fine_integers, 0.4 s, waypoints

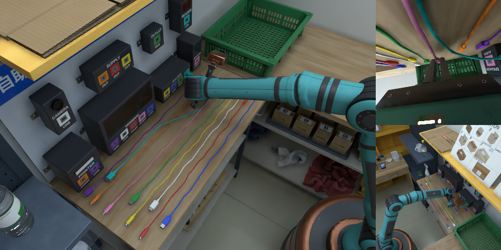R 814 -270 34, -13 -79 -61, 99 -15 -1, 11. Camera 551 615 906, 26 -57 -78, -91 -42 0
81427,-26984,3411,18138,15644,-9083,1058

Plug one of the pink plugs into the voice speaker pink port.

82198,-27943,7934,14511,19629,-5744,0
